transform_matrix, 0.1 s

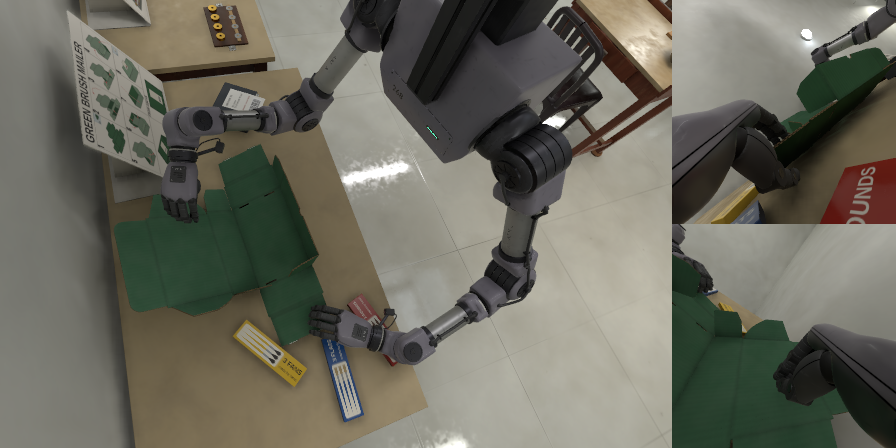R 575 -149 901, 22 35 -91, 47 78 42, 0, tips 13 42 122, 21 50 126, 5 51 126, -11 51 122, -29 52 109. L 424 224 819, 50 -61 -61, -38 48 -79, 39, tips 15 -20 124, 23 -74 126, 5 -74 125, -13 -75 121, -34 -75 109. Base. Camera 585 268 1718, -35 -24 -91, -82 55 17
right matrix: -0.855 0.469 0.219 0.575 0.518 0.779 0.354 -0.149 -0.004 0.416 -0.909 0.901; gripper: 0.000; thumb: 0.013 0.042 0.122; index: 0.021 0.050 0.126; middle: 0.005 0.051 0.126; ring: -0.011 0.051 0.122; little: -0.029 0.052 0.109
left matrix: -0.778 -0.383 0.498 0.424 -0.628 0.479 -0.613 0.224 -0.004 -0.790 -0.613 0.819; gripper: 0.039; thumb: 0.015 -0.020 0.124; index: 0.023 -0.074 0.126; middle: 0.005 -0.074 0.125; ring: -0.013 -0.075 0.121; little: -0.034 -0.075 0.109
base: 0.000 0.000 0.000

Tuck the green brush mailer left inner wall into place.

right matrix: -0.857 0.465 0.222 0.546 0.515 0.777 0.361 -0.143 -0.005 0.424 -0.906 0.923; thumb: 0.014 0.042 0.121; middle: 0.005 0.050 0.125; ring: -0.012 0.051 0.122
left matrix: -0.777 -0.385 0.498 0.430 -0.630 0.481 -0.610 0.215 -0.005 -0.788 -0.616 0.817; middle: 0.005 -0.073 0.125
